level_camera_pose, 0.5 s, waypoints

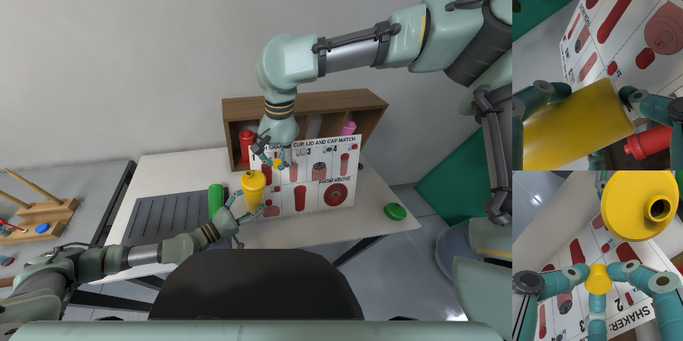R 59 338 333, 7 100 0, -44 3 90, 20, tips 0 -17 145, 16 9 146, -16 9 146. L -5 505 303, 78 1 62, -1 100 -1, 55, tips 0 31 146, 33 -18 145, -33 -20 146. Base. Head 0 48. Camera 1444, 0 75 67, 100 0 0
R515585333507600500456503590020t500500500i500500500m500500500 L499626326578501562499600499055t500500500i500500500m500500500 B500500500 E500500

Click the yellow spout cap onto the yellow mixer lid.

R496577329500600500433500574005t500519489i476486484m525485483 L499626326578501562499600499041t499494498i469507488m535509485 B500500499 E501500
